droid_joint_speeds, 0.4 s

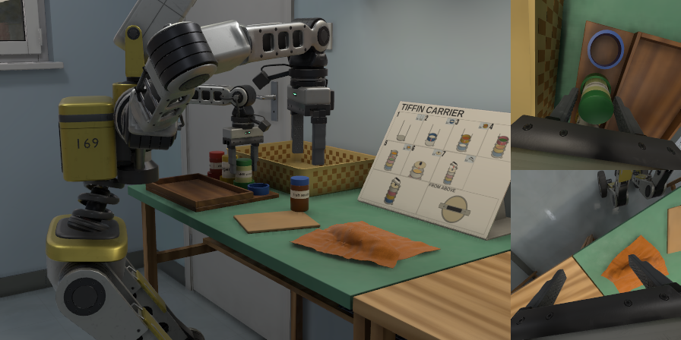R joints -6 115 26 118 -59 94 -144, 325 -334 237, 0 0 -100, 0 100 0, 110. L joints 88 81 -89 120 -91 90 -30, 352 346 71, 0 0 -100, -94 -35 0, 60. Torso joints 331. Base. Camera -35 -1438 446, 23 95 -20, 97 -23 -1

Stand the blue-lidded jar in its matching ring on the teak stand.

[-0.01, -0.01, -0.01, 0.01, -0.01, -0.01, 0.00, 0.00, 0.30, -0.04, 0.06, -0.02, 0.22, 0.29, 0.03, 0.33, 0.005, 0.000, 0.000, 0.000]
